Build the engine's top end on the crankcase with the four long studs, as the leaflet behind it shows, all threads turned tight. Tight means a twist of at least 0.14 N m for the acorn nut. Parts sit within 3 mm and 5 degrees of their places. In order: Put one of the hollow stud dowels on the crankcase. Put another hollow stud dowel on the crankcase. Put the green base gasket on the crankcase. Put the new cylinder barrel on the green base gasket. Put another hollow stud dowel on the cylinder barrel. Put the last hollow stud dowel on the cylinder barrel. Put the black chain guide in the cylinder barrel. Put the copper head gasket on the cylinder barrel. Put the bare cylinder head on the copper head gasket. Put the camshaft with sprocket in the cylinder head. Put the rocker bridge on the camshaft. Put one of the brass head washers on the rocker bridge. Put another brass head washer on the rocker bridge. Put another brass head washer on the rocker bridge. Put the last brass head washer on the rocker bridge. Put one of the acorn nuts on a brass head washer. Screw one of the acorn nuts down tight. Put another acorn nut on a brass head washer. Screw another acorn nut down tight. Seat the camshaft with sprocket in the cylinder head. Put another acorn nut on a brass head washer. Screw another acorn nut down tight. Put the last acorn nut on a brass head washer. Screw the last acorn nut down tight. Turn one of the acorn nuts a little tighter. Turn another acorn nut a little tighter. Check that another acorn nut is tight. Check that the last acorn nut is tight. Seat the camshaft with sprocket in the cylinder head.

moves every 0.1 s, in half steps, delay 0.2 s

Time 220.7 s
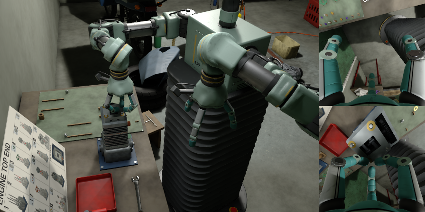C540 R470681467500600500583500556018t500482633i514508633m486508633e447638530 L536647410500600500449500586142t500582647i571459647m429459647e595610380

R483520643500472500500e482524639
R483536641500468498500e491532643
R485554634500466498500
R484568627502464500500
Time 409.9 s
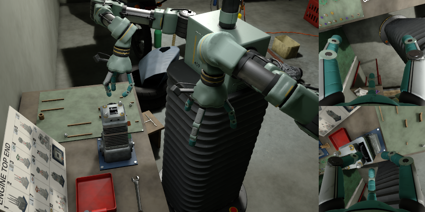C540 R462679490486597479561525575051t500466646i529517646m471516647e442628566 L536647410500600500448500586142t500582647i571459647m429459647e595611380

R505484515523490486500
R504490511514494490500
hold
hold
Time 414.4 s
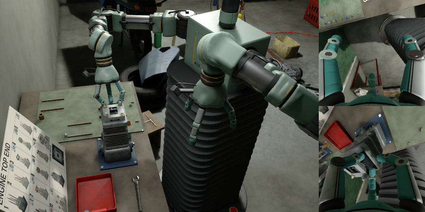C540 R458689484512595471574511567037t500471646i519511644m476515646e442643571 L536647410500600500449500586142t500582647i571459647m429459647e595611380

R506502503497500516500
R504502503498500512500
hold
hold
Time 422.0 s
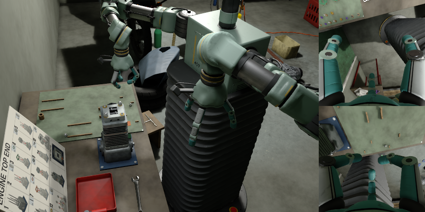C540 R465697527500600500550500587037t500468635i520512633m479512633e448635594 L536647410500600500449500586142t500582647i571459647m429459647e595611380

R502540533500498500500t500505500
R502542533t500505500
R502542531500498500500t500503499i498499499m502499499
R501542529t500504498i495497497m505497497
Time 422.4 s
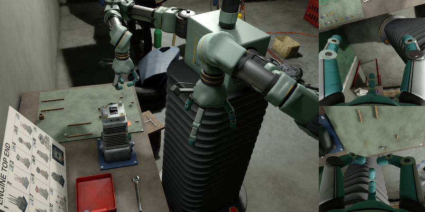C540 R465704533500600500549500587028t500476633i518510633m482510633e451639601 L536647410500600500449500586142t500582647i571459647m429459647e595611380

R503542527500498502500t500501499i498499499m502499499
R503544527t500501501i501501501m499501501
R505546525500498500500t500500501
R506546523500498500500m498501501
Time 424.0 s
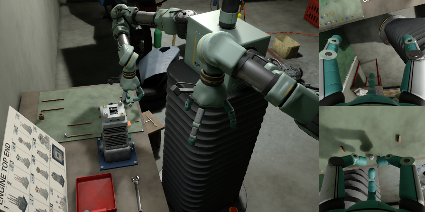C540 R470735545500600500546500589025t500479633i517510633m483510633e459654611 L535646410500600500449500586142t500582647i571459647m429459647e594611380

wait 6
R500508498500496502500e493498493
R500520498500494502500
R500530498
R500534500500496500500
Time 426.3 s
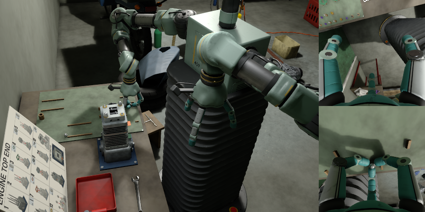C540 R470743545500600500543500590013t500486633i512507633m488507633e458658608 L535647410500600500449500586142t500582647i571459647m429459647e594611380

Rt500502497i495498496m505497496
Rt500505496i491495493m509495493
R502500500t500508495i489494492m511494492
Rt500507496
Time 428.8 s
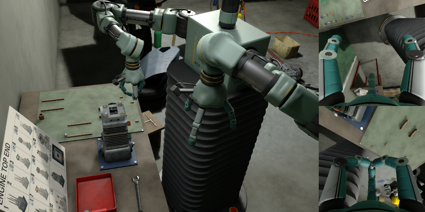C540 R479700509499600500468500595008t500487632i510505632m490506632e443635572 L535647410500600500449500586142t500582647i571459647m429459647e594611380

R519426377498432500500
R495432375498436500500
R466442380498442500500
R446456388498450500500
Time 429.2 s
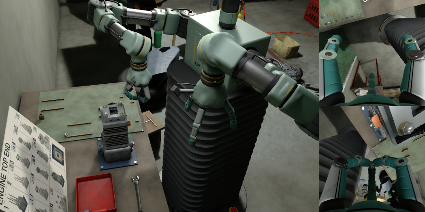C540 R485687487500600501431499572008t500487632i510505632m490506632e444623546 L536647410500600500449500586142t500582647i571459647m429459647e595611380

R436474408498462500500
R440492432498474500500
R455506459500486500500
R475514481
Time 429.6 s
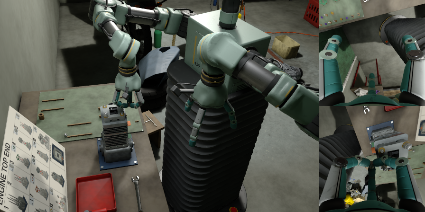C540 R475680467500600500413500549008t500487632i510505632m490506632e449615533 L536647410500600500449500586142t500582647i571459647m429459647e594611380

R491512496
R498506502498500502500
hold
hold
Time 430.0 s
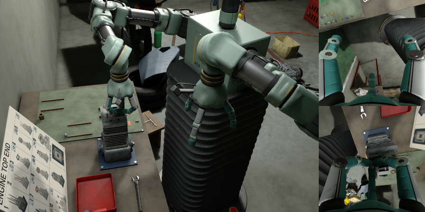C540 R471682463500600501411500545008t500487632i510505632m490506632e450616529 L536647410500600500449500586142t500582647i571459647m429459647e594611380

R502498502
hold
hold
hold
R501498504
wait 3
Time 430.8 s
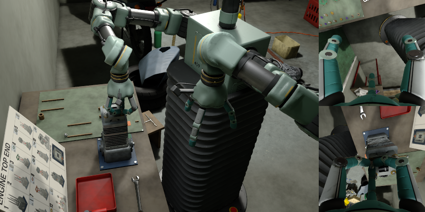C540 R471683463500600500411500545008t500487632i510505632m490506632e450616530 L536647410500600500448500586142t500582647i571459647m429459647e595611380

hold
R501498504
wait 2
R499498506
R499502506
R499504506
R501508506
R501508504
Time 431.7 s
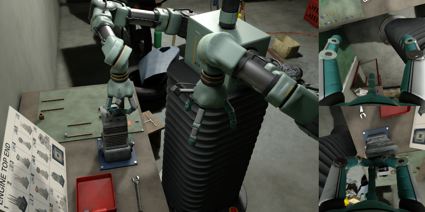C540 R470683463500600500411500545008t500487632i510505632m490506632e449616530 L536647410500600500449500586142t500582647i571459647m429459647e595611380

R501508504
Ri491494493m509494493
hold
hold
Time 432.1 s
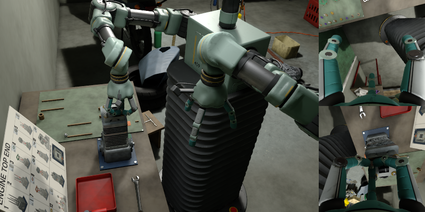C540 R470684463500600500411500545008t500487631i510505632m490506632e449617530 L536647410500600500449500586142t500582647i571459647m429459647e595611380

R501498504
R501494504
hold
R502494502
hold
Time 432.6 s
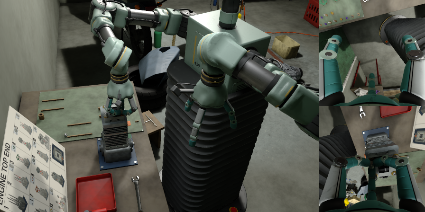C540 R470684464500600500411500545008t500487632i510505632m490506632e449617531 L536647410500600500449500586142t500582647i571459647m429459647e595611380

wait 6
R500498502
R500502502
R500504502
R500506502
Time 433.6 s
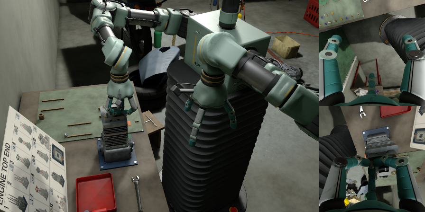C540 R470684463500600500411500545008t500487632i510505632m490506632e449617530 L536647410500600500449500586142t500582647i571459647m429459647e595611380

hold
R499502504
hold
hold
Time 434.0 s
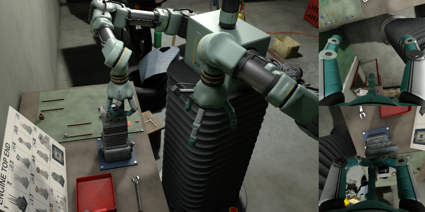C540 R470685463500600500411500545008t500487632i510505632m490505632e449618530 L536647410500600500448500586142t500582647i571459647m429459647e595611380

R501500504500518500500
R504500503500542500500
R504500503500578500500i491496494m508494494
R504502503500606500500
R504500503500622500500
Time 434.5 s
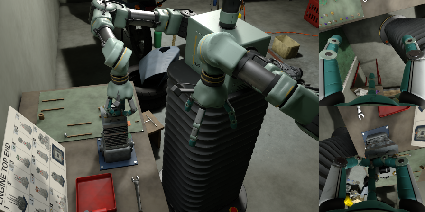C540 R470685463500600500416500554008t500487632i510505632m490505632e449618530 L536647410500600500449500586142t500582647i571459647m429459647e594611380

R502500502500628500500
R502500502500630500500e494532497
R502500502500630500500
R502500502500630500500
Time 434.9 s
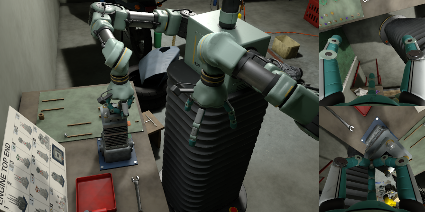C540 R470685463500600500471500596008t500487632i510505632m490505632e449621530 L536647410500600500449500586142t500582647i571459647m429459647e594611380

R502500502500630500500
R502502502500630500500
R500500502500630500500
R499500504500630500500
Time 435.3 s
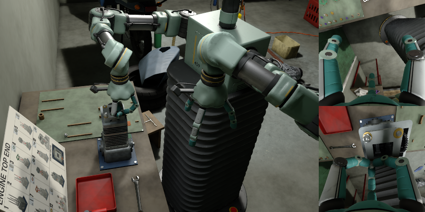C540 R471685463500600500550500587008t500487632i510505632m490506632e448626530 L536647410500600500449500586142t500582647i571459647m429459647e595611380

R499502504500630500500e499536494
R499502504500630500500
R499502504500628500500
R499500504500628500500
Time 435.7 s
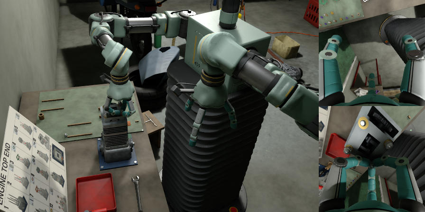C540 R471685463500600500597500524008t500487631i510505632m489506632e447631529 L536647410500600500448500586142t500582647i571459647m429459647e594611380

R501500504500630500500e500542492
R501500504500630500500
R501500504500630500500
R501500504500628500500
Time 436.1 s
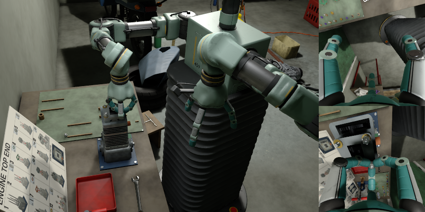C540 R471685463500600500584500446008t500488631i510506631m490506632e447637529 L536647410500600500448500586142t500582647i571459647m429459647e594611380

R501500504500626500500
R501500504500612500500
R501500506500590500500
R501500506500554500500
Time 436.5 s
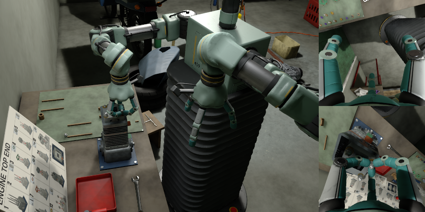C540 R471685463500600500519500402008t500488631i510506632m490506632e448644527 L536647410500600500449500586142t500582647i571459647m429459647e594611380

R501500506500524498500
hold
hold
R501498504500498500500t500504498i494496496m506495496
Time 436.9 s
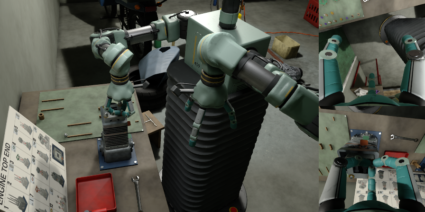C540 R470685463500600500478500402008t500488631i510506632m490506632e448647527 L536647410500600500448500586142t500582647i571459647m429459647e594611380

R501496504500492500500t500501500i498498499m502498499
R501494504500478500500t500499500i501500500m499500500
R501492504500460500500t500498500i501501500m498501500
R501492504500424500500t500497499i502501499m497501499
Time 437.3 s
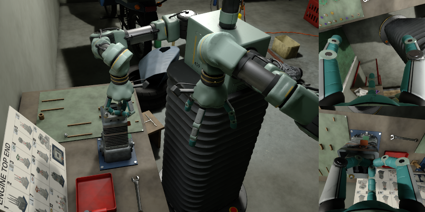C540 R470685463500600500480500402009t500487632i511506632m489506632e448647526 L536647410500600500449500586142t500582647i571459647m429459647e594611380

R501490504500390500500t500497499i502501499m498501499e497470504
R502492502498368500500t500498500
R502494502498362500500i501500500m499501500
R502496502500360500500
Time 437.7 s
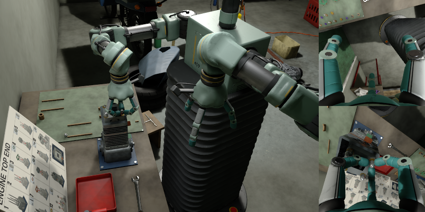C540 R470684463500600500531500405015t500484631i513508632m486507632e448643527 L536647410500600500449500586142t500582647i571459647m429459647e594611380

R502496502500360500500i502501501
R500496502500360500500t500499501m499501501
R499498504498360500500
R501498504498360500500e501472504
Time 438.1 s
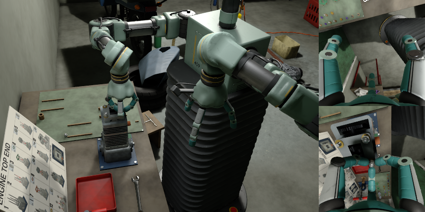C540 R471684463500600500593500463017t500484632i514508632m486508632e447635528 L536647410500600500449500586142t500582647i571459647m429459647e595611380

R501498504500360500500
R502496502500360500500t500499500
R502496502500360500500
R502496502500360500500
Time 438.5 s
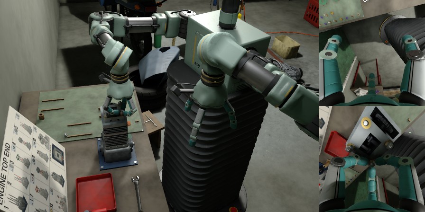C540 R470684463500600500587500548019t500483632i515509632m485509632e447629530 L536647410500600500448500586142t500582647i571459647m429459647e595611380

R502498502500360500500
R501498504500360500500
R501498504500360500500e502486500
R501498504500360500500
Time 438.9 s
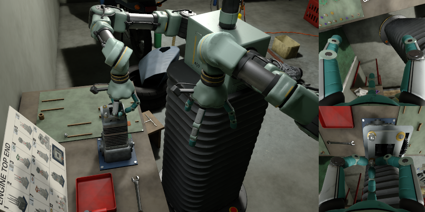C540 R471684463500600500518500598020t500482632i515509632m485509632e448623530 L536647410500600500448500586142t500582647i571459647m429459647e595611380

R500498502500360498500
R500498502500360498500
R500498502498360498500
R501498504498360500500
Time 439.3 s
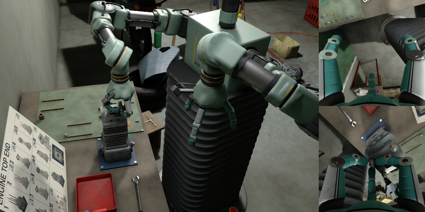C540 R471684463500600501436499576020t500482632i515509632m485509632e449619530 L536647410500600500449500586142t500582647i571459647m429459647e595611380

R501500504498364500500
R501502504500384500500
R502504502500414500500
R502504502500450500500
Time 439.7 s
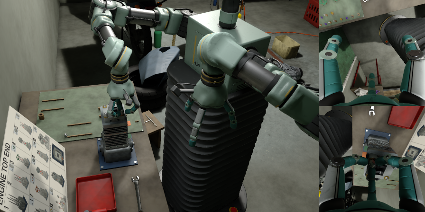C540 R471684463500600500400500501020t500482632i515509632m485509632e450615530 L536647410500600500448500586142t500582647i571459647m429459647e595611380

hold
R499498504
hold
hold
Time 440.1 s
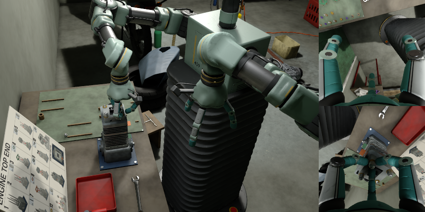C540 R471685463500600500404500471020t500482632i515509632m485509632e450614530 L536647410500600500449500586142t500582647i571459647m429459647e595611380

R501498504500506500500t500504500i496498500m503498500
R502498502500514500500t500505500m504498500
R502498502500532500500i496498500m504498500
R502498502500554500500t500504500i496497500m504498500
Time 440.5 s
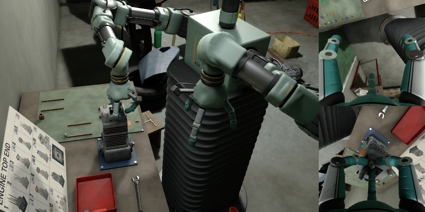C540 R470685463500600500404500473017t500484632i514508633m486508633e450614530 L536647410500600500449500586142t500582647i571459647m429459647e595611380

R501498504500586500500t500502500i499500500m504497500
R501498504500614500500t500500499i498499498m502498498
R501498504500630500500t500503497i494497495m505496495e494526499
R501498504500636502500t500506495i490495492m508495492
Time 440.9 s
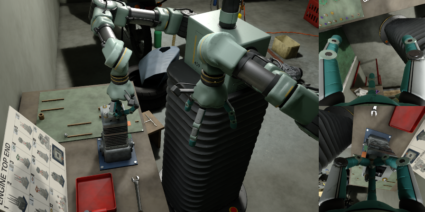C540 R471685463500600500401500512011t500487633i512507633m489507634e450615530 L536647410500600500449500586142t500582647i571459647m429459647e595611380

R502498502500636502500i489495492m508495493
R502496502500636502500t500506496i490496494
R502496502500638500500i491496494
R501496504500638500500
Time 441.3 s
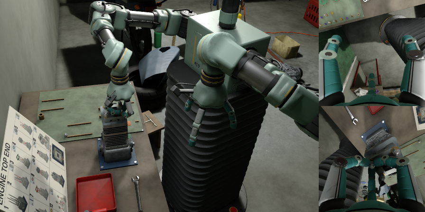C540 R470685463500600500443500582008t500487631i511506632m490506631e449620530 L536647410500600500449500586142t500582647i571459647m429459647e595611380

R501496504500638500500
R501496504500636502500e494536499
R501496504500636502500
R499496504500636500500
